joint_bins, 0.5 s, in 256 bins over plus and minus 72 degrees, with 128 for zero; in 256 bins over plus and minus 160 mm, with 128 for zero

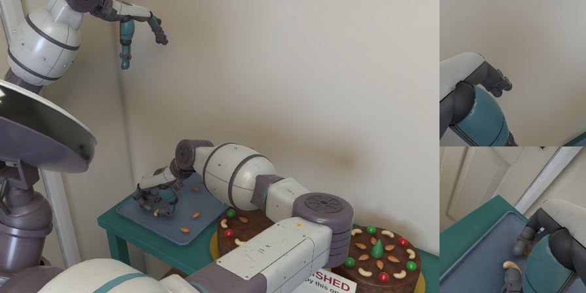R joints 110 14 -93 87 103 -49 -35, 657 238 858, -1 5 -100, -17 98 5, 9, tips 24 37 133, 26 79 135, 9 54 92. L joints 103 47 -27 101 57 -98 22, 791 345 1289, 22 -1 -98, -97 12 -22, 119, tips 22 14 152, 30 -130 154, 6 -130 154. Torso joints 405. Camera -131 -520 1726, 71 48 -52, 55 -84 -2

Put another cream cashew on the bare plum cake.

128 128 128 128 128 128 128 2 128 133 128 128 124 128 128 128 128 128 128 128 128 128 128 128 255 128 128 128 128 128 128 128 128 128 128
